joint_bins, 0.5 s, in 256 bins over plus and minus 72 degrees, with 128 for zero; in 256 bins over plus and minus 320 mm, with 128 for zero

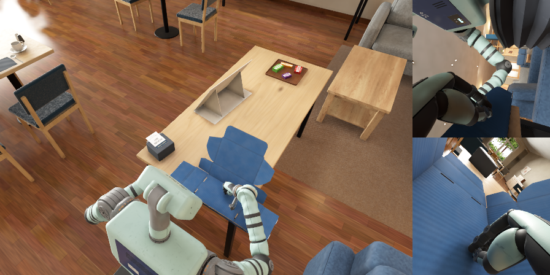R joints 42 23 -28 103 78 -83 3, 495 -12 13, 7 16 -98, 37 91 18, 0, tips 10 35 100, 18 38 104, 3 41 104. L joints -5 38 -6 120 142 -74 -98, 329 140 34, 43 -75 -50, 37 65 -66, 0, tips 14 -39 104, 18 -48 106, 3 -40 104. Torso joints 176. Base. Camera -91 -295 1195, 54 37 -76, 57 -82 -1

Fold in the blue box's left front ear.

128 128 128 128 128 128 128 0 128 128 128 128 128 128 128 128 128 148 146 122 107 146 109 143 0 128 128 128 128 128 128 128 128 128 128 128 128 128
